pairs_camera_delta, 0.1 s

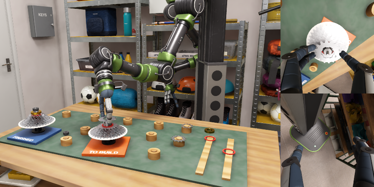R 228 72 1774, 10 93 -34, -59 -22 -77, 126, tips 0 -75 146, 12 74 147, -12 74 147. L -129 93 977, 2 97 25, 30 23 -92, 62, tips 0 41 145, 12 -38 146, -12 -38 147. Base. Camera 1352, -2 -97 -24

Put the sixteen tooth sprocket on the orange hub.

R: position x=+0 y=+0 z=+0 rotation rx=+0.0 ry=+0.0 rz=+0.1 index index_x=+0 index_y=+0 index_z=+0 middle middle_x=+0 middle_y=+0 middle_z=+0 | L: position x=+0 y=+3 z=+1 rotation rx=+0.1 ry=+0.5 rz=+0.1 grip=-15 thumb thumb_x=+0 thumb_y=-5 thumb_z=-1 index index_x=+0 index_y=+4 index_z=+0 middle middle_x=+0 middle_y=+4 middle_z=-1 | base forward=+0 left=+0 turn_left=+0.0
